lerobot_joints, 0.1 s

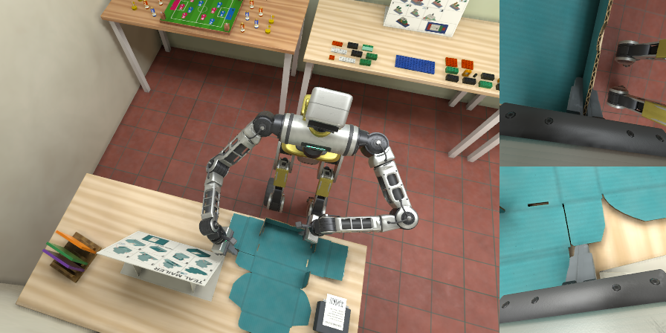R joints 39 38 -26 80 -108 84 -75, 536 -241 810, 21 50 -84, 98 -5 21, 0. L joints 71 35 -88 110 -101 66 -20, 378 29 803, -2 -36 -93, -100 6 -1, 3. Torso joints 351. Base. Camera 752 -83 2188, -41 -13 -90, -24 97 -2
{"right_j1.pos": 38.9, "right_j2.pos": 37.9, "right_j3.pos": -25.9, "right_j4.pos": 79.9, "right_j5.pos": -107.6, "right_j6.pos": 83.8, "right_j7.pos": -74.7, "right_grip.pos": 0, "left_j1.pos": 70.7, "left_j2.pos": 35.3, "left_j3.pos": -88.4, "left_j4.pos": 110.5, "left_j5.pos": -101.5, "left_j6.pos": 66.3, "left_j7.pos": -19.6, "left_grip.pos": 2, "t1.pos": 351.1, "forward.pos": 0.0, "left.pos": 0.0, "turn_left.pos": 0.0}

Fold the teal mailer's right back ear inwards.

{"right_j1.pos": 39.8, "right_j2.pos": 36.9, "right_j3.pos": -26.3, "right_j4.pos": 76.1, "right_j5.pos": -108.3, "right_j6.pos": 81.7, "right_j7.pos": -78.0, "right_grip.pos": 0, "left_j1.pos": 70.3, "left_j2.pos": 37.5, "left_j3.pos": -86.6, "left_j4.pos": 111.4, "left_j5.pos": -99.1, "left_j6.pos": 64.6, "left_j7.pos": -21.8, "left_grip.pos": 0, "t1.pos": 351.2, "forward.pos": 0.0, "left.pos": 0.0, "turn_left.pos": 0.0}
